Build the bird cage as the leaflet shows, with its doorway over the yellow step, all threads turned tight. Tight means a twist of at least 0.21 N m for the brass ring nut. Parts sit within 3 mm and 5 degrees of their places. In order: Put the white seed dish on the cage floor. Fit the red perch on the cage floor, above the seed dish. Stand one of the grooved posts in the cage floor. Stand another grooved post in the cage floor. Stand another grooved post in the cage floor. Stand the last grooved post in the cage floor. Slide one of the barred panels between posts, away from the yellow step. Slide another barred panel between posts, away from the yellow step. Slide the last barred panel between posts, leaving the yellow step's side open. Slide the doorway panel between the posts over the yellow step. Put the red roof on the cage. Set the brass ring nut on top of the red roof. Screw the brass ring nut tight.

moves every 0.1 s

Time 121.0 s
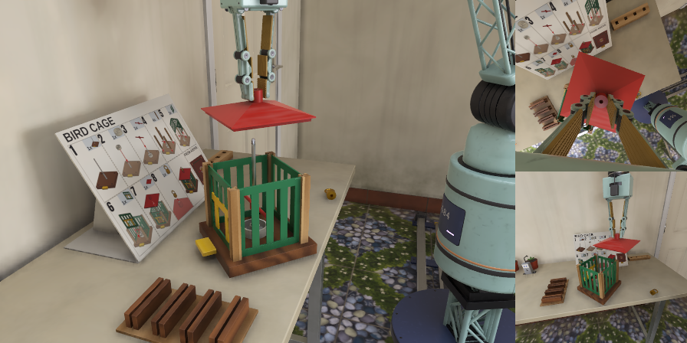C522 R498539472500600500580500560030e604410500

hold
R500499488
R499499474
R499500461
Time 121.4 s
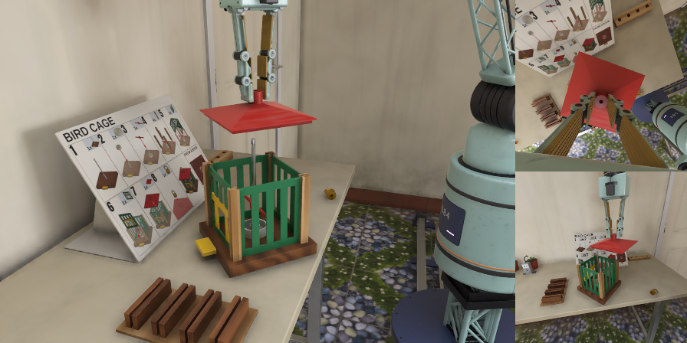C522 R498539465500600501580499559030e604411498

R498501453500501500500
R498501451
R498500454
R499502466
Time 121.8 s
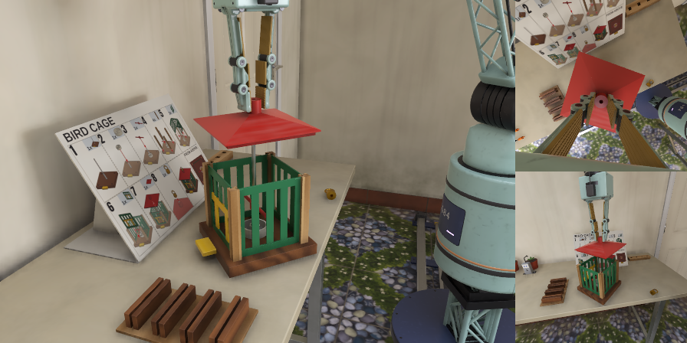C522 R497539445501600502581498559030e600414488

R499505478
R499507490497500500500
R500509498
R500510501
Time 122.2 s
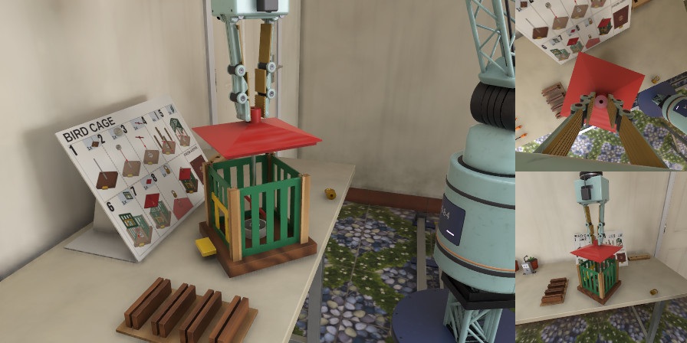C522 R497543441501600500581500559030e598416485

R500510501
R500512501
R500514500
R500518500
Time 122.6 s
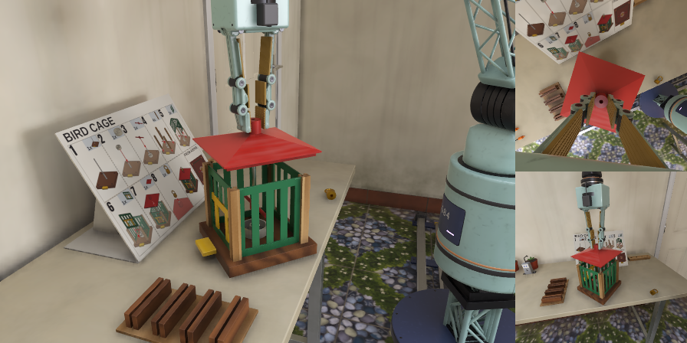C522 R497549441501600499581500559030e596417485

R500520500
R501520500
R500517500
R500513500
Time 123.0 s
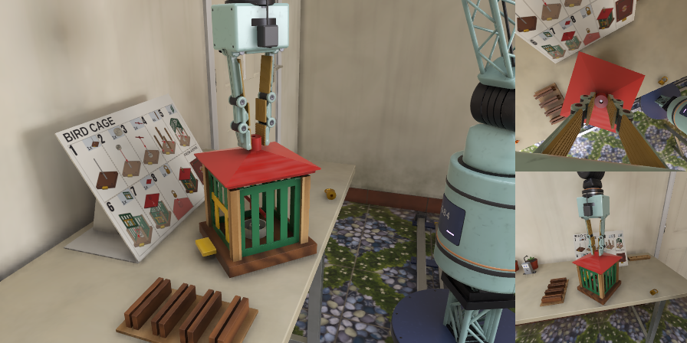C522 R497557441501600500581500559030e593418484

R500510500
R501508500
R500507500
hold
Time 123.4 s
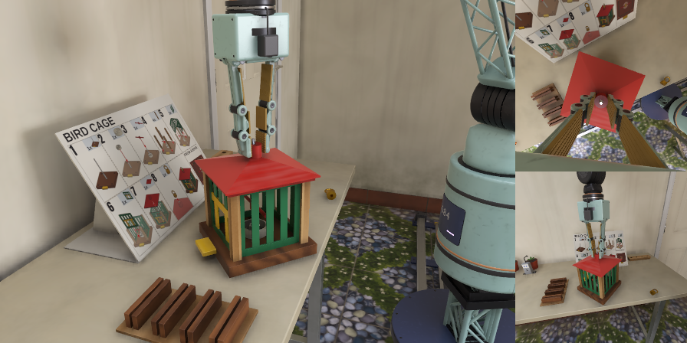C522 R497560441501600500581500559030e592419483

hold
R500502500500500500521
hold
hold
hold
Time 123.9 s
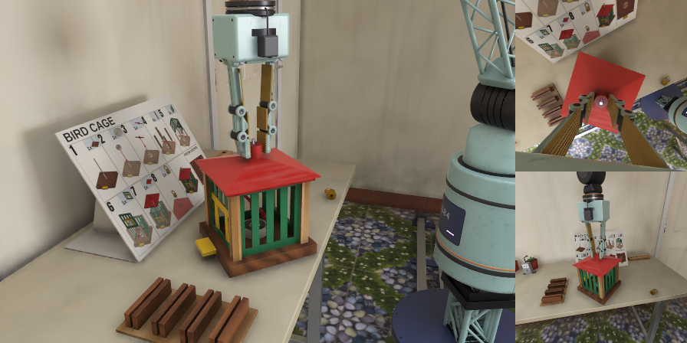C522 R497561441501600500581500559042e592419483

hold
hold
R500498500
R500489500
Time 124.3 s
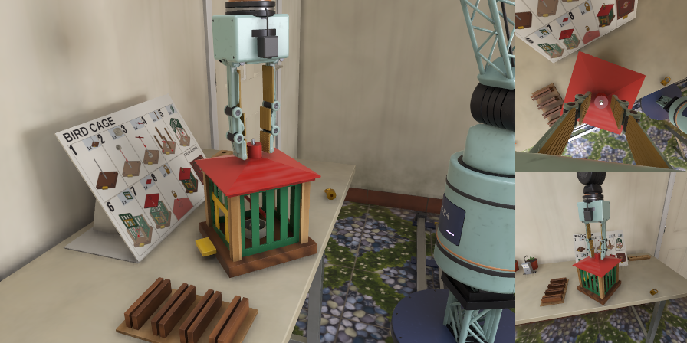C522 R497561441501600500581500559052e592419483

R501478501
R505467506498501499500
R510463512496503498500
R519478525493506497500
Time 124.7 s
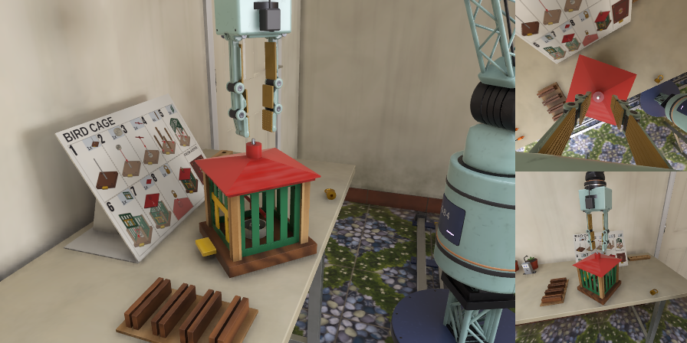C522 R499550443501600498582500558052e598415488

R529500534490508495500
R532516540488509494500
R533520540488509494500
R532524539489509494500
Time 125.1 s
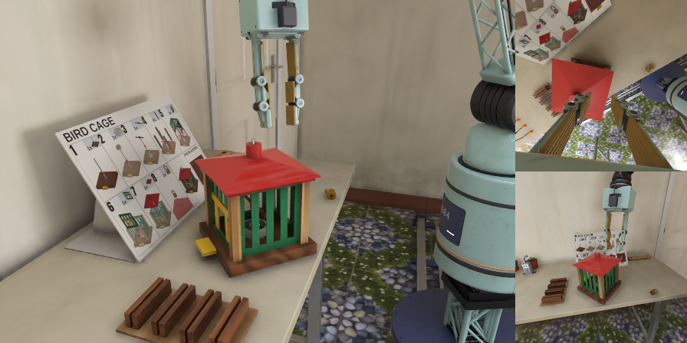C522 R511551457505598482588504547052e606409501

R531526538490509494500
R529530536490509494500
R528531535490509494500
R527534534490509494500
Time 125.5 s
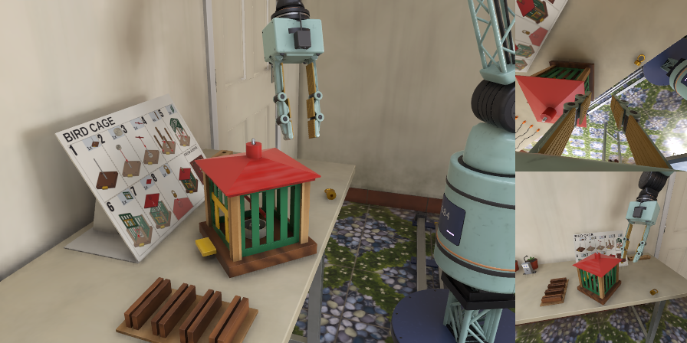C522 R526564475508592462595505532052e607408513

R527535533491508494500
R526537532491508494500
R525538530490509495500
R524539530490509496500
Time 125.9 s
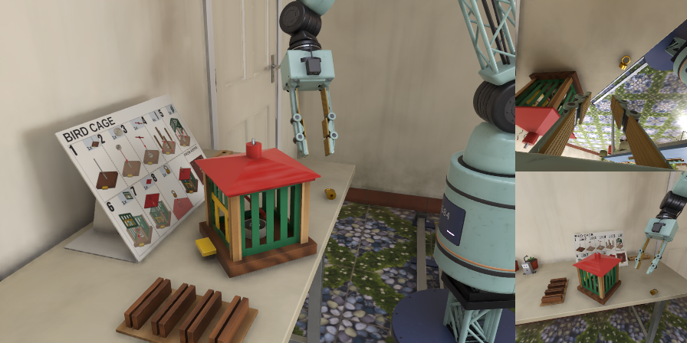C522 R537580489508583445598502518052e597413526

R524539530490510496500
R522537528491510497500
R520535524492509498500
R514528516495506498500
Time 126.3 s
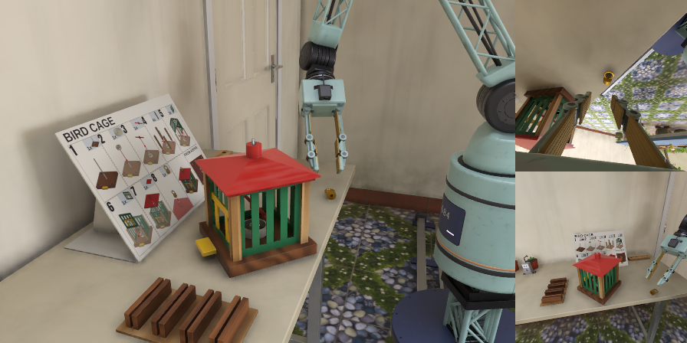C522 R547596501501572431600501502052e583424546

R507521509498502499500
R503512502501500499500
R501506501
hold
